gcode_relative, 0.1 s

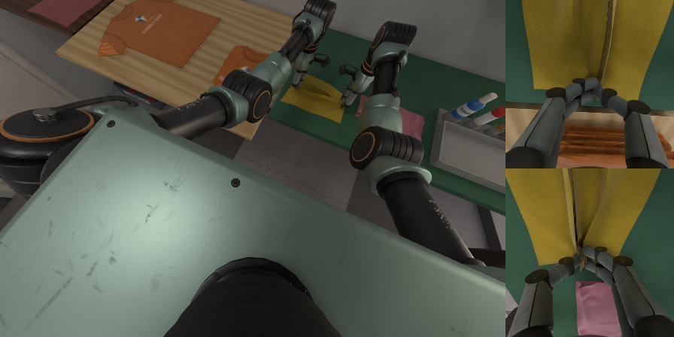R 663 -107 19, 1 0 -100, 100 0 1, 0, tips 0 -19 144, 12 -3 145, -12 -2 145. L 664 94 24, 1 0 -100, -100 0 -1, 0, tips 0 13 142, 12 3 144, -12 0 144. Base. Camera 101 22 563, 28 14 -95, 43 -90 0

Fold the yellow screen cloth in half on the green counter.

T1 G91 G1 X0.3 Y-0.1 Z2.1
T2 G91 G1 X-0.2 Y-0.1 Z1.6 A0.0 B0.0 C0.0 S37.4
T2 M100 (thumb) 0.0 7.1 0.8
T2 M100 (index) 0.0 -9.0 0.1
T2 M100 (middle) 0.0 -5.9 0.5
